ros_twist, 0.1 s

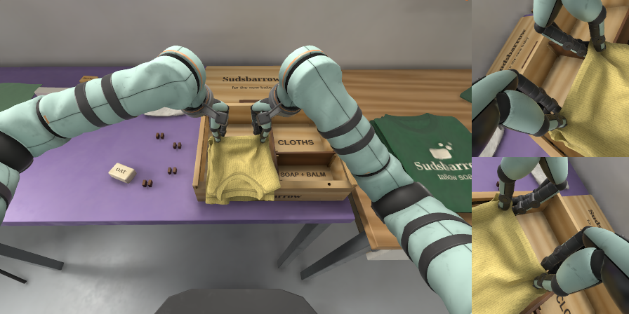R 496 -58 133, -17 0 -99, 89 44 -15, 2, tips 13 28 105, 18 42 106, 3 43 106. L 494 40 133, -17 0 -98, -90 41 16, 0, tips 14 -32 105, 17 -45 106, 3 -42 105. Base. Head 0 45. Camera 152 0 516, 59 0 -81, 0 -100 0

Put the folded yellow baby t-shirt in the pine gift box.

right_twist: {linear: {x: 0.064, y: 0.001, z: -0.049}, angular: {x: -0.01, y: 0.06, z: -0.04}}
right_gripper: {position: 0.000}
right_thumb: {thumb_x: 0.000, thumb_y: 0.000, thumb_z: 0.000}
right_index: {index_x: 0.000, index_y: 0.000, index_z: 0.000}
right_middle: {middle_x: 0.000, middle_y: 0.000, middle_z: 0.000}
left_twist: {linear: {x: 0.068, y: 0.000, z: -0.047}, angular: {x: 0.00, y: 0.07, z: -0.01}}
left_gripper: {position: 0.000}
left_thumb: {thumb_x: 0.000, thumb_y: 0.000, thumb_z: 0.000}
left_index: {index_x: 0.000, index_y: 0.000, index_z: 0.000}
left_middle: {middle_x: 0.000, middle_y: 0.000, middle_z: 0.000}
cmd_vel: {linear: {x: 0.000, y: 0.000}, angular: {z: 0.00}}
head: {pan: 0.00, tilt: 0.00}
